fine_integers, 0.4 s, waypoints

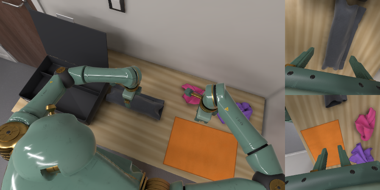R 433 -321 1061, 0 0 -100, 100 1 0, 30. L 454 -3 951, 1 0 -100, 100 0 1, 100. Base. Camera 97 -176 1838, 39 13 -91, 36 -93 2
43272,-32138,106105,-22155,-22272,-109,2970,45361,-281,95140,22163,22159,15,9961,0,0,0

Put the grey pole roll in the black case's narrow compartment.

43200,-32133,106136,-22169,-22277,-95,2970,45292,-285,95168,22158,22146,32,9961,2031,1,0
